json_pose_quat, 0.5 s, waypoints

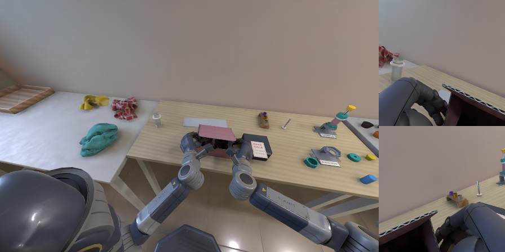R 530 -58 91, 69 47 -55, 68 -67 28, 10, tips 16 33 124, 24 59 126, 6 56 125, -10 41 60, -22 41 55. L 509 108 93, 79 -27 -55, -48 -83 -28, 10, tips 17 -33 125, 24 -61 126, 6 -57 125, -10 -41 60, -22 -40 54. Base. Camera 110 25 579, 68 22 -70, 31 -95 0
{"right": {"position": [0.530, -0.058, 0.091], "rotation": [0.061, -0.786, -0.399, -0.468], "gripper": 0.010, "thumb": [0.016, 0.033, 0.124], "index": [0.024, 0.059, 0.126], "middle": [0.006, 0.056, 0.125], "ring": [-0.010, 0.041, 0.060], "little": [-0.022, 0.041, 0.055]}, "left": {"position": [0.509, 0.108, 0.093], "rotation": [0.003, -0.833, 0.288, -0.472], "gripper": 0.010, "thumb": [0.017, -0.033, 0.125], "index": [0.024, -0.061, 0.126], "middle": [0.006, -0.057, 0.125], "ring": [-0.010, -0.041, 0.060], "little": [-0.022, -0.040, 0.054]}, "base": [0.000, 0.000, 0.000]}

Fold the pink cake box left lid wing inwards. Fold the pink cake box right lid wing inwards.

{"right": {"position": [0.530, -0.056, 0.090], "rotation": [0.066, -0.787, -0.405, -0.460], "gripper": 0.017, "thumb": [0.016, 0.028, 0.124], "index": [0.023, 0.063, 0.126], "middle": [0.006, 0.060, 0.125], "little": [-0.022, 0.040, 0.054]}, "left": {"position": [0.509, 0.105, 0.091], "rotation": [0.000, -0.837, 0.294, -0.463], "gripper": 0.018, "thumb": [0.017, -0.029, 0.124], "index": [0.024, -0.065, 0.126], "middle": [0.006, -0.061, 0.125], "little": [-0.021, -0.040, 0.055]}, "base": [-0.001, 0.000, 0.000]}
